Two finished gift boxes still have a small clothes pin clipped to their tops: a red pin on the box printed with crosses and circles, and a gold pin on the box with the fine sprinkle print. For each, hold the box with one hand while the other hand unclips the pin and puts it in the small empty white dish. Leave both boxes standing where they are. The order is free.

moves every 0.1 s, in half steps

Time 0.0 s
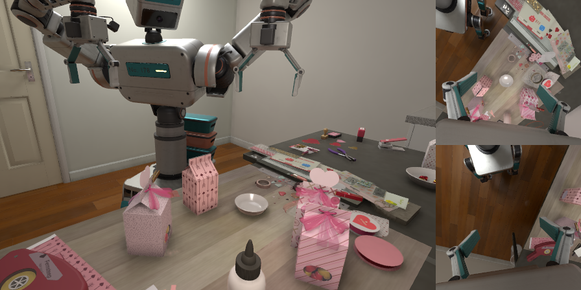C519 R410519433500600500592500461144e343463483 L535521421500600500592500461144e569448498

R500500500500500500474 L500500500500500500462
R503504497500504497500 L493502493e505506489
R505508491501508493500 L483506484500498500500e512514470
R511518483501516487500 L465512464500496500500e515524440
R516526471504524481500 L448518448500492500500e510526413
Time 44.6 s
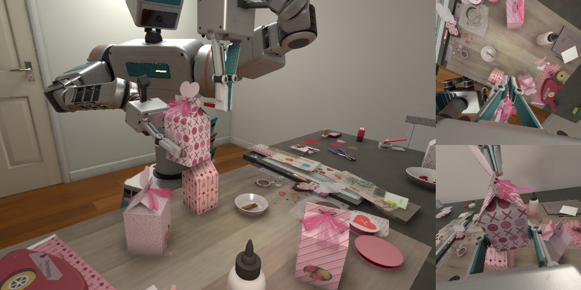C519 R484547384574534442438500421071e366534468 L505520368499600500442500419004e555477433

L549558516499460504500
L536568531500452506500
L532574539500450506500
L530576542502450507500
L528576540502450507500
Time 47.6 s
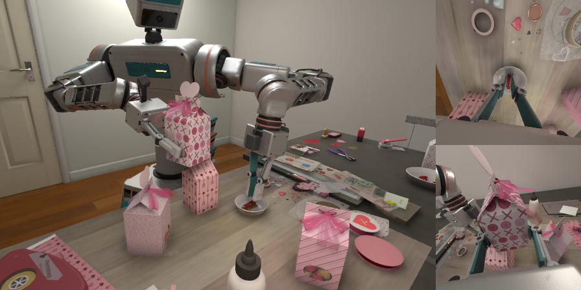C519 R484547384574534442438500421071e366534468 L527582394488599493553500415015e587519465

L476376505503492497540
L461368510504488496540
L445368514505482494540
L435370519507478493540
L428372521507476493540
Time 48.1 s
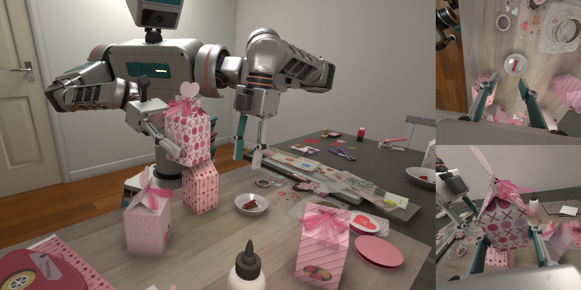C519 R484547384574534442438500421071e366534468 L519556396491599494561501420064e584509457

L426372521507476493540e456406439
L426372521508474491518e447400442
L424376519508474491500
L420378509507476493500
L415388497507478493500
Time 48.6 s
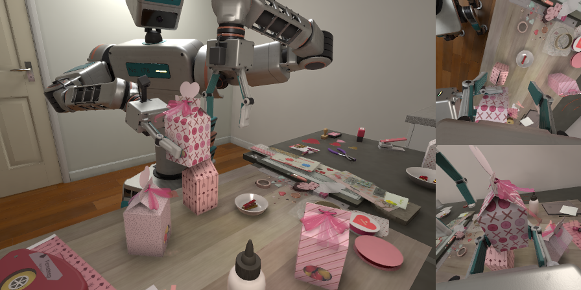C519 R484547384574534442438500421071e366534468 L504531399498600498573500432106e573489446

L413422467504482496500e411402449
L413466443503488497500e411434443
L432524441e436482448
L456566456e468518461
L479578475
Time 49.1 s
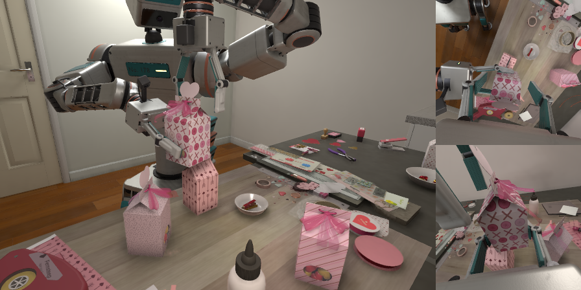C519 R484547384574534442438500421071e366534468 L489525391501600500579500439106e558476436

L494568489
L498546496
hold
hold
hold
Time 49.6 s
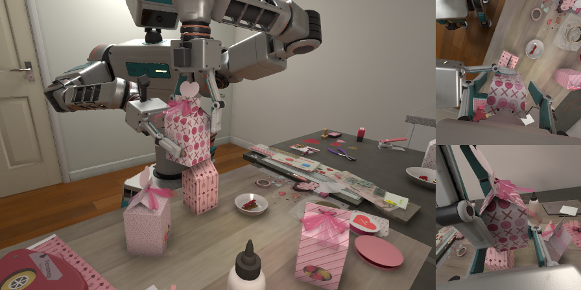C519 R484547384574534442438500421071e366534468 L488535389500600500579500438106e559480434

L500502500
L500502500500500500464
hold
hold
hold
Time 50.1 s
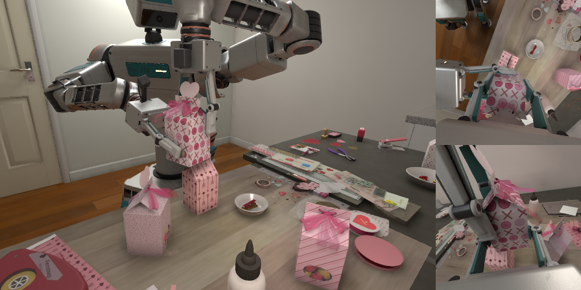C519 R484547384574534442438500421071e366534468 L488535389500600500579500438073e559481434

hold
hold
L500500500500500500496
hold
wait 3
R500500500500500500540
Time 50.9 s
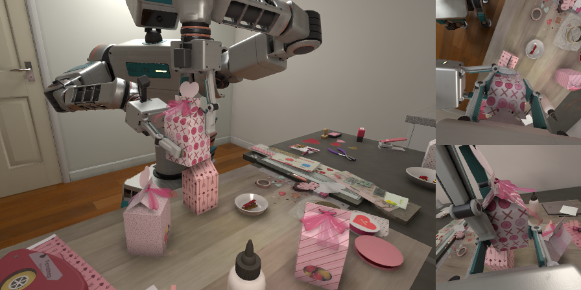C519 R484547384574534442438500421072e366534468 L489535389500600500579500438072e559481434

R500500500500500500540
R500500500500500500540
R500500500500500500540
R500500500500500500521
hold
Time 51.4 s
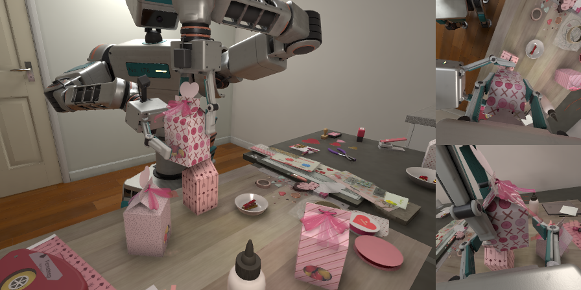C519 R484547384574534442438500421118e366534468 L489535389500600500579500438072e559481434

hold
hold
L508498494
L521494484
L547490467
L574488451e522516512
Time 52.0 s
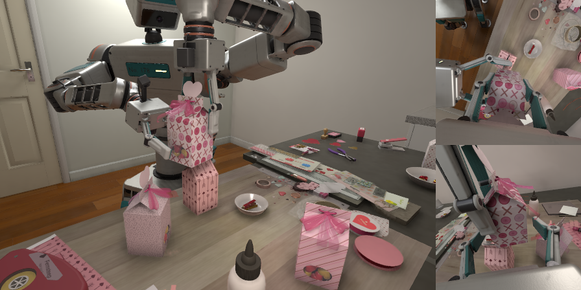C519 R484547384574534442438500421118e366534468 L491534387500600500579500438072e560481435

L600488443500496500500e532528516
L622490447500494500500
L634492454500492500500
L642496460499492499500
L643500465500492497500e542536531
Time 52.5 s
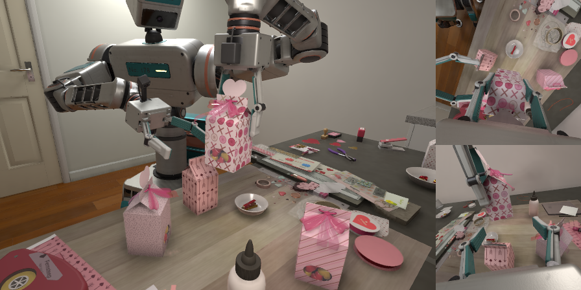C519 R484547384574534442438500421118e366534468 L515532377499600500581501441072e568487440

L646502467500492497500
L648502469500490497500
L646504470499490499500
L641518470499490499500
L631544469499492499500
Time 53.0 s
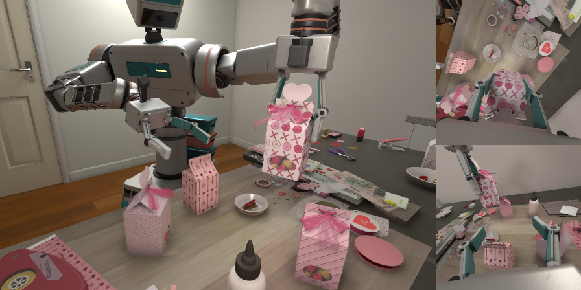C519 R484547384574534442438500421118e366534468 L544533371499600500584501446072e574493446

L607574474500492497500
L576606481e520548514
L545628487e516550512
L521642489e515548514
L507636493e512538511
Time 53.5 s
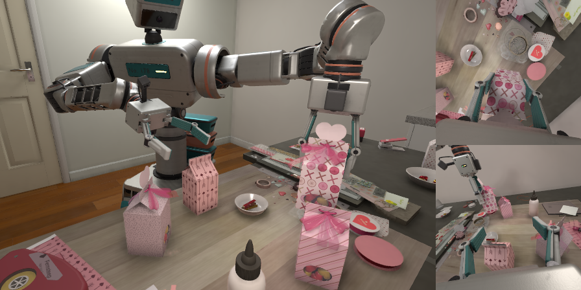C519 R484547384574535442438500421118e366534468 L558553367500600501586500449072e577501448

L501624496e506532508
L500602497
L499576499
L500550500499500501500
L500528500
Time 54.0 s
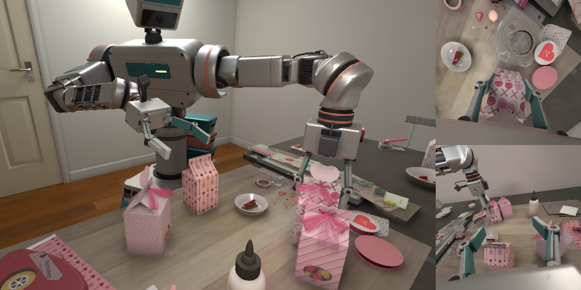C519 R484547384574534442438500421118e366534468 L559573367501600500586500449072e578506448

L500514500
hold
hold
hold
L500500500500500500528
hold
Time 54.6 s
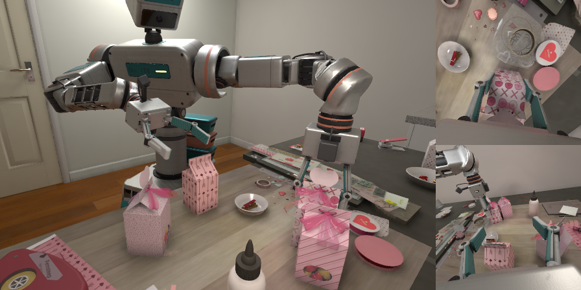C519 R484547384574534442438500421118e366534468 L559575367500600500586500449072e579506448

hold
hold
hold
hold
L500498500
L500484500
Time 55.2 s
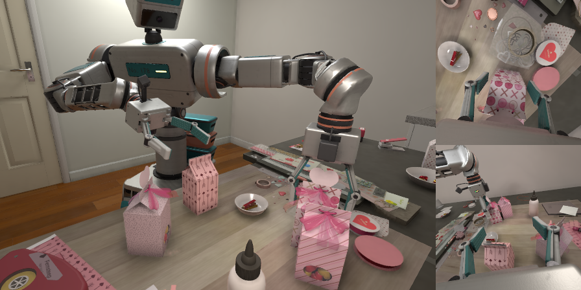C519 R484547384574534442438500421118e366534468 L559575367500600500586500449100e578506448

L500466500
L500436500
L500410500500500500510
L500388500
L499376501
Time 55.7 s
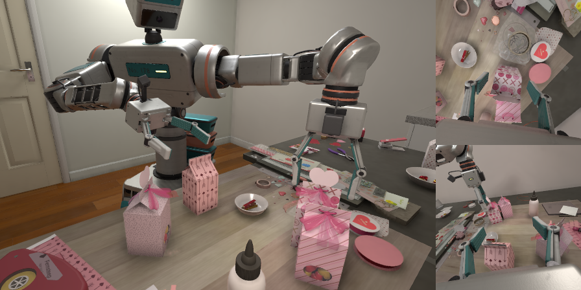C519 R484547384574534442438500421118e366534468 L559559367500600500586500449100e578504449

L500374500
L500380500e485464483
L500402500
L500428500
L500458500
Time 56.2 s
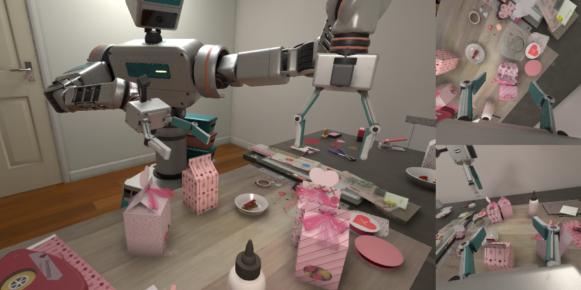C519 R484547384574534442438500421118e366534468 L559539367500600500586500449110e576497446

hold
L500492500
hold
hold
hold
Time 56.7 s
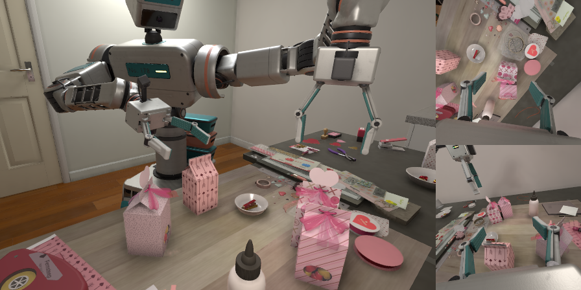C519 R484547384574534442438500421118e366534468 L559537367500600500586500449110e575496446

hold
hold
hold
hold
hold
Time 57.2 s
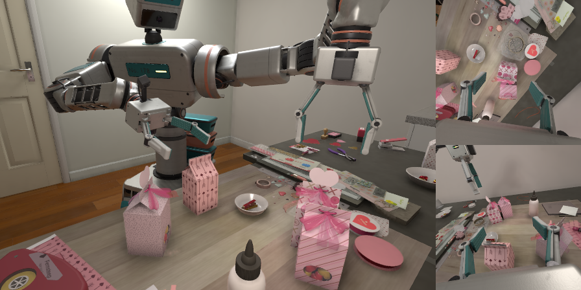C519 R484547384574534442438500421118e366534468 L559537367500600500586500449110e575496446

done
